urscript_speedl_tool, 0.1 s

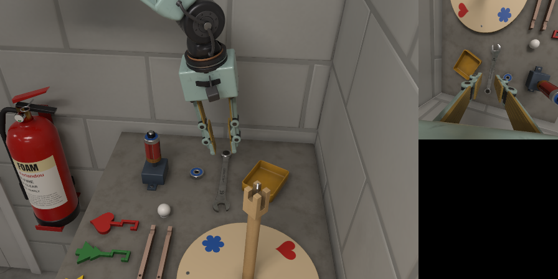R 34 626 778, 16 99 5, -99 16 7, 40. Base. Camera 756, 0 62 78, 100 0 0

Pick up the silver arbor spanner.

speedl(in_tool([0.005, 0.016, 0.187, -0.41, 0.17, 0.06]), a=5)
rq_move(197)
set_base([0.000, 0.000, 0.00])
